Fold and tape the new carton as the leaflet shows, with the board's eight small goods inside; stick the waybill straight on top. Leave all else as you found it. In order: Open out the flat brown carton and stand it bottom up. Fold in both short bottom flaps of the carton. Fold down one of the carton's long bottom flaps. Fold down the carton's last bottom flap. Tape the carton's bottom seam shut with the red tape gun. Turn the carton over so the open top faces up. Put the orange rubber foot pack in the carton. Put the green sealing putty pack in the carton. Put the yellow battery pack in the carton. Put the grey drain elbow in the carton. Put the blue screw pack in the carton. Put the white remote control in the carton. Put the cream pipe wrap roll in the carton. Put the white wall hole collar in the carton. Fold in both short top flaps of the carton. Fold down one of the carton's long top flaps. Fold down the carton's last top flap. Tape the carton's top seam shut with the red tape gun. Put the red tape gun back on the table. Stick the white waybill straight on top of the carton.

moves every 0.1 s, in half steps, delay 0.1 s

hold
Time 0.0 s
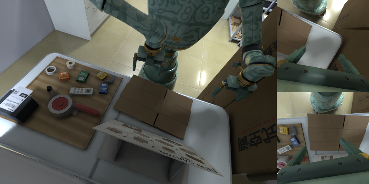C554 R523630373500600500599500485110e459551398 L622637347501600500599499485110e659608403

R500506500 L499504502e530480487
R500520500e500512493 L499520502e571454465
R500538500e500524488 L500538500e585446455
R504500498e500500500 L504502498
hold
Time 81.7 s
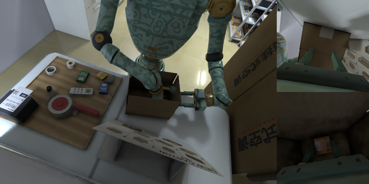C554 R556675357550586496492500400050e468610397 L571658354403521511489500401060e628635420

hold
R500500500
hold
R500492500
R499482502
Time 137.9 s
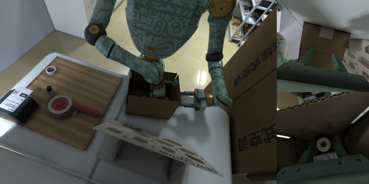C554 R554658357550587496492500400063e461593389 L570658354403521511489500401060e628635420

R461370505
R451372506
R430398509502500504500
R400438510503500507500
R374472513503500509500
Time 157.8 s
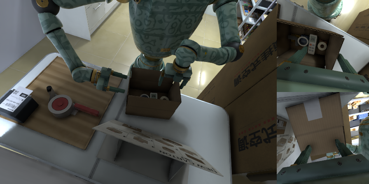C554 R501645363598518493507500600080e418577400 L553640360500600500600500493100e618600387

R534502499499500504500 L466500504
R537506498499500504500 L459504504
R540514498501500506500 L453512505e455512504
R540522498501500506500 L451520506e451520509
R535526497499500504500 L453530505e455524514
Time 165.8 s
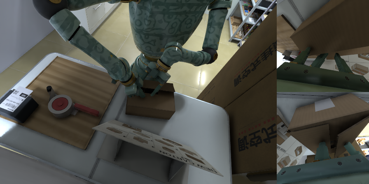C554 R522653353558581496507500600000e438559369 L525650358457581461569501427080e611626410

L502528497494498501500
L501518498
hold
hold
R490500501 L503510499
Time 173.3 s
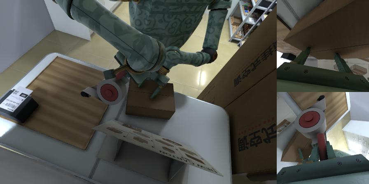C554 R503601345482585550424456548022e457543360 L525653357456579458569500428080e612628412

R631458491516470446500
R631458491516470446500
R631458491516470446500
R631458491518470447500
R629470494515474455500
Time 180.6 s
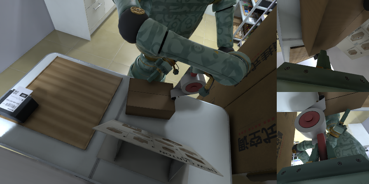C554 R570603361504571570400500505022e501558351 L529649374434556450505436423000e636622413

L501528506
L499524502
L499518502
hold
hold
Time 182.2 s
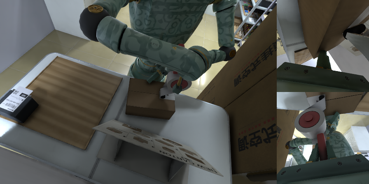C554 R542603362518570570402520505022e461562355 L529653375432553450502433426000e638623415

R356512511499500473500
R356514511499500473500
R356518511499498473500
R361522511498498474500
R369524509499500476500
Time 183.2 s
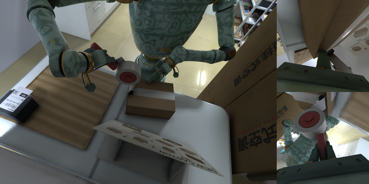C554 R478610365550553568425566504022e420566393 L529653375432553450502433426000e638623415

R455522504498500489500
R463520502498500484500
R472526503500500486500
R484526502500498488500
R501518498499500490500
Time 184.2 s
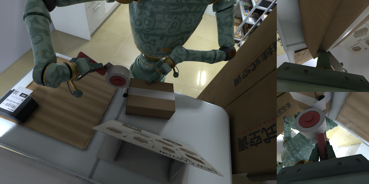C554 R469622366557547567433574504022e420568393 L529653375432553450502433426000e638622415

R507520500
R509514501499498490500
R517500499499498497500
R527486499501498506500
R537478498502500511500
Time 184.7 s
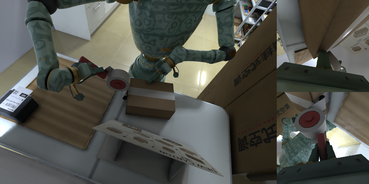C554 R471625365553551568429570504022e421569392 L529653375432553450502433426000e638623415

R537476498502500511500
R526482500501500503500
hold
hold
R507494500
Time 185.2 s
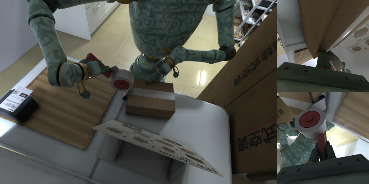C554 R476623365549555568422562505022e421568391 L529653375432553450502433426000e638623415

R506494499
R497490501
R484486502
R469482499499504494500
R457482496497510505500
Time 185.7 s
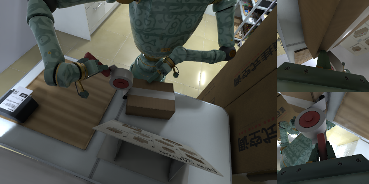C554 R472621365550554567424565505022e420568393 L529653375432553450502433426000e638623415

R462480489495518516500
R471480483493526524500 L499510502
R478480476492536533500 L499502502
R478480471492542538500 L500488500
R478480471491542539500 L504474501505500496500
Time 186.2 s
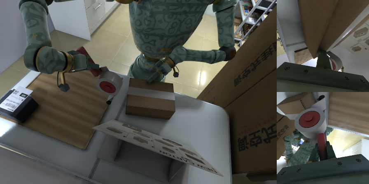C554 R464617360549572549413543523022e416565402 L529652375432554451502434425000e638622414

R478478471491542539500 L513462499509498494510e508470467
R478480471491542539500 L533468493522498488509e518450454
R478486471489542538500 L555480486535498483506
R480490475489540538500 L570490484544496476500
R481496478490538537500 L579494485548496471512
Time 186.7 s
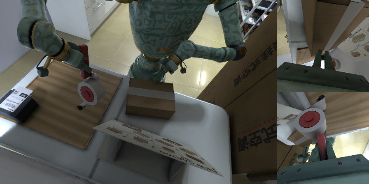C554 R458613352531591525417514554022e415563406 L540645372441572463497452412015e643608403

R479508477490542541500 L581494486549496473500
R476522475488548547500 L579492485549496473505
R477540477489550550500 L573492488545496475500
R479556481488548547500 L562492490538496479500
R482566483489544546500 L543494493529496485500
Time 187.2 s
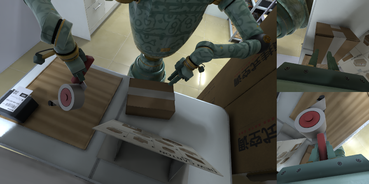C554 R452621346497600509447490584022e416563403 L559643369459591495494492401028e649588395

R483570486490544544500 L527496496518498490500
R483572489489544546500e522512445 L513498499
R483570489489544546500 L504500501501500498503
R482566488488542547500 L502500501
R482568491491544547500
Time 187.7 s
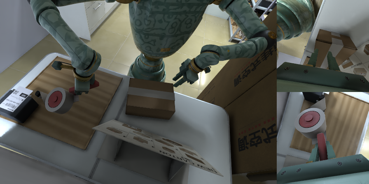C554 R447640342460591509490486599022e422567389 L562643368463593502495500400031e649585394

R485566490489544546500
R487566491489542546500e561534425
R489568495491534539500e564530432
R491566496493526532500e562530443
R494564498495516518500e549536463
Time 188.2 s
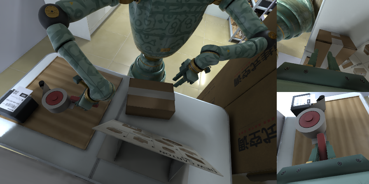C554 R444659340436574521528497596022e437576372 L562643368463593502495500400031e649585394

R497562501498508511500e539536473
R499558502498502506500e532530480
R499548502e526528486
R500532500e520522492
R499520502499500504538
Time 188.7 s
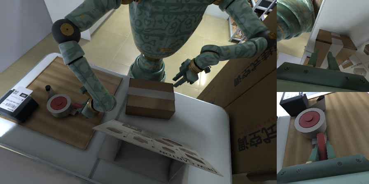C554 R444673340434572522531499595022e444584368 L562643368463593502495500400031e649585393

R499508502
R502502501
hold
hold
hold
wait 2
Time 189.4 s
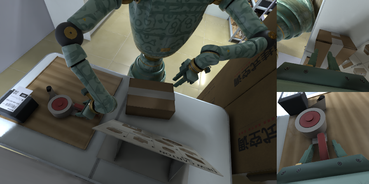C554 R444674340433571522531500595060e445585367 L562643368463593502495500400031e649586394

hold
hold
R499498502
hold
R499498502
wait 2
R500486500
R500470500
R498446499501498498500
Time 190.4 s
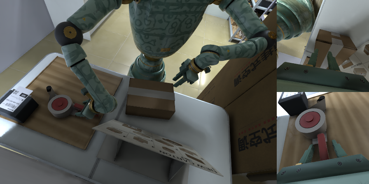C554 R443672340433571522531500595060e444583368 L562643368463593502495500400031e649586394

R490430493502492497494
R473432475505478489500
R452446456508462481490
R434460437509446475500
R423468432510434473493
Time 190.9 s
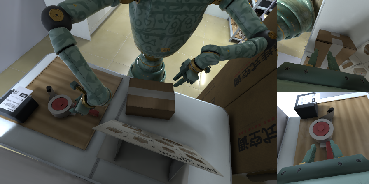C554 R436657333437577511511494599047e433572375 L562643368463593502495500400031e649586394

R417474445507426478500
R416478464501422484500
R423482485497426491500
R430486501492430497500
R434490516487432501500
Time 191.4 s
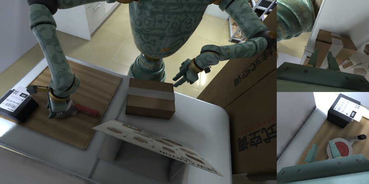C554 R416651322453585478447492584040e418567396 L562643368463593502495500400031e649586394

R435490526485430505500
R434490535482428505500e473490617
R439492539482430505500e480494607
R457494532486452503500
R477494516492474502500
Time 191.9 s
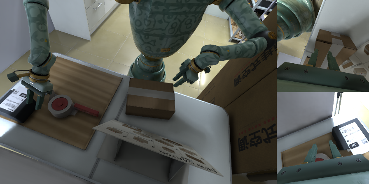C554 R399649330474579444408498539040e412565422 L562643368463593502495500400031e649585393

R487498508496486502500
R491498506496488502500
R489498509497490501500
R489496509497490501500
R489498509497488501500
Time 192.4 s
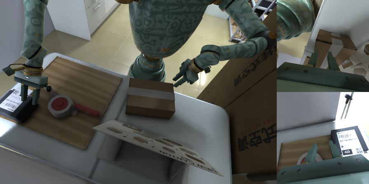C554 R395648332481576438404498526040e412564425 L562643368463593502495500400031e649586393

R490498508497488501500
R488496507496488502500
R486494510496488502500e501476491
R485492512496488502500e503458473
R488494507496488502500e506454458
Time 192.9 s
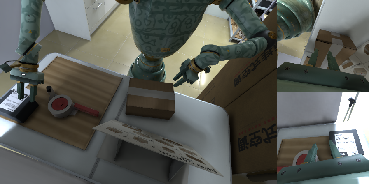C554 R392648334488574434401497515040e412557423 L562643368463593502495500400031e649586393

R488496504495486504500e509458453
R485498509495484504500e509470453
R485498512496482502500e507482464
R486498514496480502500
R483498515496480502500
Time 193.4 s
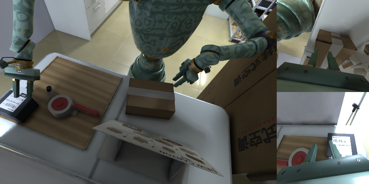C554 R389647336496571430400496501040e414550414 L562643368463593502495500400031e649585394

R483500515496480502500
R483498515494480501500
R480496520492474504500
R466496533490458512500
R460498543490448519500
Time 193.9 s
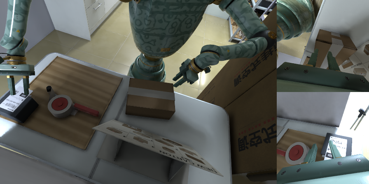C554 R384646341510567426402492480040e414555412 L562643368463593502495500400031e649585394

R465500549488448528500
R476504547489456536500
R485508545487466544500
R494512542487474552500
R502514540486484561500
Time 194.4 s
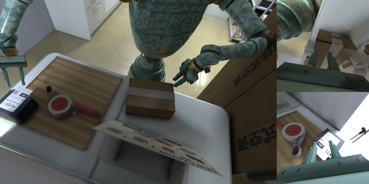C554 R376648353519565426425461447040e413559412 L562643368463593502495500400031e649585394

R511514538485494567500
R518516538486498568500
R522516536488500566500
R520516532487502563500
R516512527489502557500
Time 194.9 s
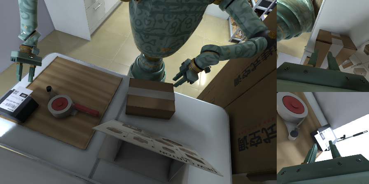C554 R380652362487556418463420452040e413554416 L562643368463593502495500400031e649585394

R511508519494502542500
R507504512496502524500
R501500506498500511500
hold
hold
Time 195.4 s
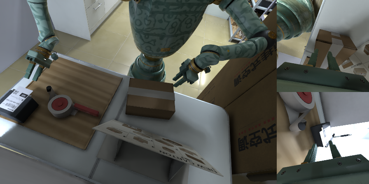C554 R382653366472546416485411456040e413557415 L562643368463593502495500400031e649585394

R500500500499500502500
R498502496496500502500
R496506492492500502500
R488512485485500505500
R484518477478500507497
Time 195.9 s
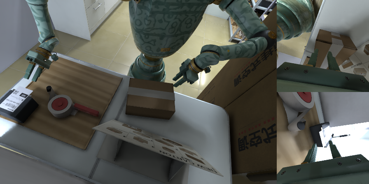C554 R382654365472542414487409460040e413562414 L562643368463593502495500400031e649585394

R483518472478498507500
R487516470481498507494
R490510472488500504500
R490506475493502503495
R491502477
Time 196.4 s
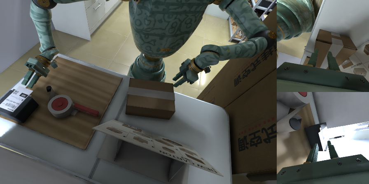C554 R378659357471527408491404475026e415574409 L562643368463593502495500400031e649585394

R495502482
R497500491
hold
hold
R500500500500500500474
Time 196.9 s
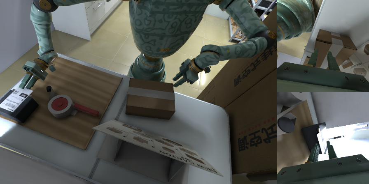C554 R377659354470526408492403475026e415575409 L562643368463593502495500400031e649585394

hold
hold
hold
hold
hold
hold
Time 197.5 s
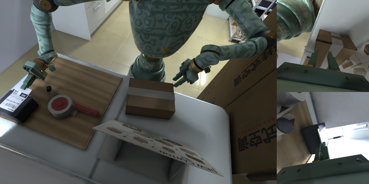C554 R377659354470525408492403476000e415576408 L562643368463593502495500400031e649585394

hold
R501498503 L500494500
R501486503e497480508 L500482500e499480502
R502468501e496464514 L500464500e496460507
R501450503e495452518 L501450503e495446511
